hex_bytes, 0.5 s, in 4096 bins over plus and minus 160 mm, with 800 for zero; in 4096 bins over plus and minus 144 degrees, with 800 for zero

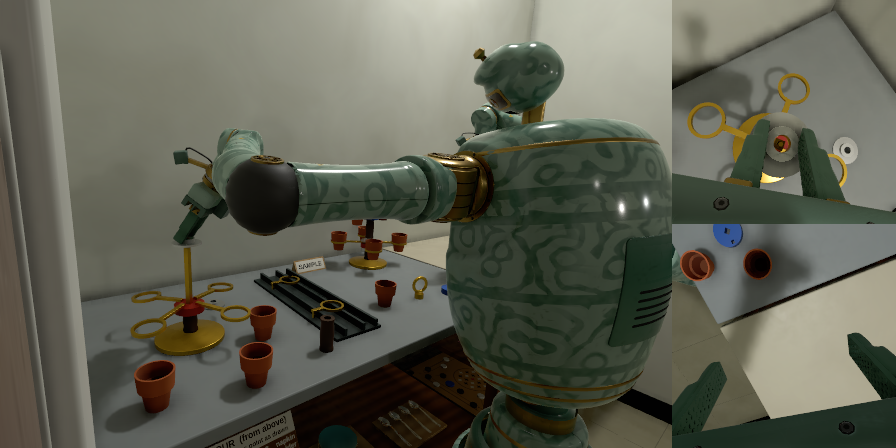R 466 91 1202, 0 100 1, -50 -1 87, 110. L -296 179 728, -57 82 7, 11 -2 99, 27. Base. Camera 408, 1 20 98, 100 -4 0

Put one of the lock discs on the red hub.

8008008008008008000007A77F7882800800800D83800800800
